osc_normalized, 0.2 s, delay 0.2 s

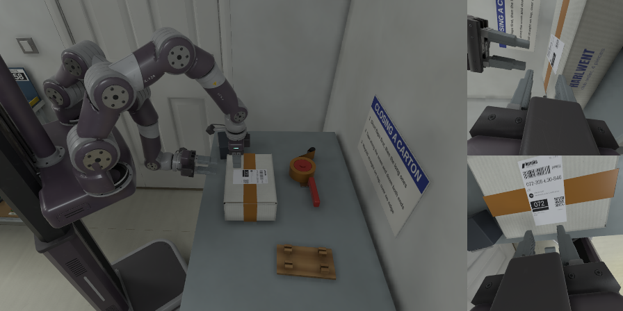R 475 -194 188, 5 7 -100, -58 -81 -9, 40. L 408 -137 148, 81 -57 -16, -13 9 -99, 40. Base. Camera 68 -824 868, 40 64 -66, 83 -55 -4

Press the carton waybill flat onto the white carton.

[0.003, -0.003, 0.011, 0.000, 0.000, 0.000, 0.15, 0.003, 0.000, -0.002, 0.000, 0.000, 0.000, 0.14, 0.000, 0.000, 0.000]
